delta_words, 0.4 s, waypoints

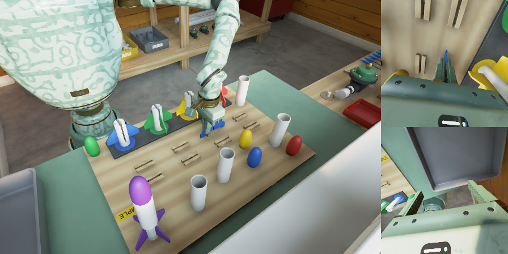R -475 371 253, 0 100 0, -90 0 -43, 110. L 60 574 555, 0 100 1, -56 -1 83, 3. Base. Camera 620, 1 71 70, 100 -1 0

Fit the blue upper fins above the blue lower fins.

R right 0 L left 1 up 8 tipaway 0 close 3 B500500500
